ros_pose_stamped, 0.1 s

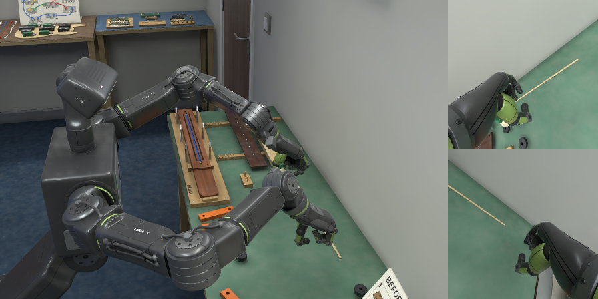R 573 -248 117, -1 -1 -100, 100 1 -1, 14, tips 17 27 106, 17 68 108, 7 44 74, -10 40 66, -21 39 60. L 589 22 147, -1 0 -100, -100 1 1, 12, tips 17 -29 106, 17 -69 107, 6 -43 74, -10 -40 66, -22 -39 59. Base. Camera 179 -1140 916, 16 86 -48, 98 -18 0
right_pose: {position: {x: 0.5734, y: -0.2483, z: 0.1170}, orientation: {x: 0.704, y: 0.710, z: -0.004, w: 0.000}}
right_gripper: {position: 0.0136}
right_thumb: {thumb_x: 0.0167, thumb_y: 0.0273, thumb_z: 0.1062}
right_index: {index_x: 0.0171, index_y: 0.0678, index_z: 0.1076}
right_middle: {middle_x: 0.0065, middle_y: 0.0440, middle_z: 0.0739}
right_ring: {ring_x: -0.0103, ring_y: 0.0404, ring_z: 0.0657}
right_little: {little_x: -0.0213, little_y: 0.0387, little_z: 0.0597}
left_pose: {position: {x: 0.5888, y: 0.0223, z: 0.1466}, orientation: {x: 0.704, y: -0.710, z: -0.003, w: 0.002}}
left_gripper: {position: 0.0125}
left_thumb: {thumb_x: 0.0173, thumb_y: -0.0285, thumb_z: 0.1063}
left_index: {index_x: 0.0171, index_y: -0.0686, index_z: 0.1075}
left_middle: {middle_x: 0.0063, middle_y: -0.0434, middle_z: 0.0742}
left_ring: {ring_x: -0.0097, ring_y: -0.0402, ring_z: 0.0659}
left_little: {little_x: -0.0217, little_y: -0.0395, little_z: 0.0593}
base: {forward: 0.0000, left: 0.0000, turn_left: 0.000}

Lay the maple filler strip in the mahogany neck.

right_pose: {position: {x: 0.6261, y: -0.2182, z: 0.1155}, orientation: {x: 0.701, y: 0.713, z: 0.000, w: 0.001}}
right_gripper: {position: 0.0112}
right_thumb: {thumb_x: 0.0177, thumb_y: 0.0283, thumb_z: 0.1062}
right_index: {index_x: 0.0181, index_y: 0.0628, index_z: 0.1076}
right_middle: {middle_x: 0.0065, middle_y: 0.0430, middle_z: 0.0739}
right_ring: {ring_x: -0.0103, ring_y: 0.0404, ring_z: 0.0667}
right_little: {little_x: -0.0213, little_y: 0.0397, little_z: 0.0597}
left_pose: {position: {x: 0.6437, y: 0.0467, z: 0.1403}, orientation: {x: 0.707, y: -0.707, z: 0.000, w: 0.001}}
left_gripper: {position: 0.0092}
left_thumb: {thumb_x: 0.0176, thumb_y: -0.0305, thumb_z: 0.1060}
left_index: {index_x: 0.0171, index_y: -0.0636, index_z: 0.1075}
left_middle: {middle_x: 0.0064, middle_y: -0.0435, middle_z: 0.0736}
left_ring: {ring_x: -0.0097, ring_y: -0.0402, ring_z: 0.0660}
left_little: {little_x: -0.0208, little_y: -0.0395, little_z: 0.0590}
base: {forward: -0.0001, left: -0.0001, turn_left: 0.000}
